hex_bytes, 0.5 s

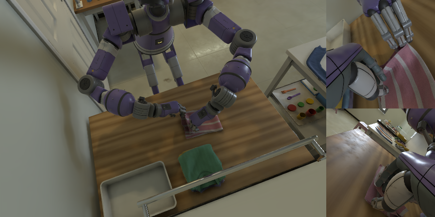R -21 811 432, 31 95 5, 90 -31 30, 24, tips 15 27 125, 21 66 125, 4 66 126, -12 66 122. L 76 818 372, 3 100 1, 94 -3 35, 9, tips 15 -35 124, 21 -59 125, 4 -59 125, -13 -60 122. Base. Camera 872, -10 86 50, 99 11 0

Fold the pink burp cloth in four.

8027E781C800800800C0780080080080080080080080080080080080080780E8E0841804802E53800800800800800800800800800800800800800800800
